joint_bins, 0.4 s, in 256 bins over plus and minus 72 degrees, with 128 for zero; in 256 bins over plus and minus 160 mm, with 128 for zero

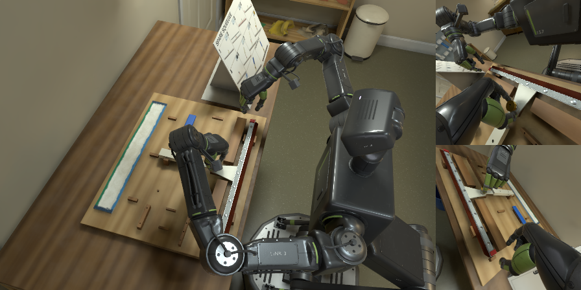R joints 124 69 -87 126 -76 77 -152, 367 -206 84, -1 1 -100, 84 55 0, 18, tips 15 24 124, 16 70 125, 6 43 74, -10 40 66, -21 39 60. L joints 101 26 -76 82 130 -90 -57, 426 33 64, 1 0 -100, 51 86 0, 13, tips 16 -28 124, 15 -66 125, 7 -45 63, -10 -42 56, -22 -42 51. Torso joints 198. Base. Camera 289 621 945, 13 -59 -79, -96 -27 4

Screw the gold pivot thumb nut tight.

128 128 128 128 128 128 128 46 128 128 128 128 128 128 128 128 128 128 128 128 128 128 128 140 146 116 160 105 166 202 42 127 129 128 128 127 128 128 129 130 128 128 130 127 128 129 128 128 128 128
